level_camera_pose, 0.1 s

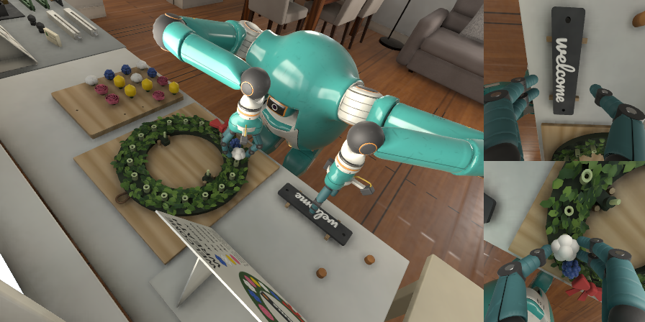R 86 563 544, 0 100 0, -100 0 4, 36, tips 0 -27 146, 12 27 147, -12 25 146. L 320 570 407, 1 100 0, -68 1 -73, 80, tips 0 49 146, 12 -48 147, -12 -48 147. Base. Camera 1413, 12 74 67, 99 -16 0
R521641386500600500400500504036t500500500i500500500m500500500 L580642352501600500432501427080t500500500i500500500m500500500 B500500500

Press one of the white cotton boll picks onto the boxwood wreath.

R522643386500600500400500504021t500510498i500491498m500493498
